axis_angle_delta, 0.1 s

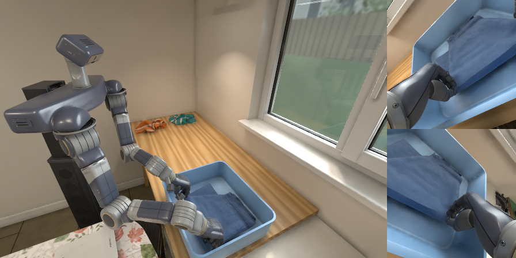R 527 -384 853, -7 -2 -100, 94 34 -7, 4, tips 14 37 124, 21 56 126, 4 56 126, -13 56 121, -28 59 109. L 432 -174 853, -6 -2 -100, -94 -34 7, 4, tips 15 -38 125, 21 -56 126, 4 -56 126, -12 -57 122, -27 -59 109. Base. Camera 440 -788 1542, 7 88 -46, 100 -8 0

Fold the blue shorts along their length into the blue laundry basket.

right position: 0.0 0.0 -0.2; thumb: 0.0 0.0 0.0; middle: 0.0 0.0 0.0; ring: 0.0 0.1 0.1; little: 0.0 0.0 0.0
left position: 0.0 0.0 -0.2; gripper: 0.3; index: 0.0 0.0 0.0; middle: 0.0 0.1 0.0; ring: 0.0 0.0 0.0; little: 0.0 0.0 0.0
base: 0.0 0.0 0.0
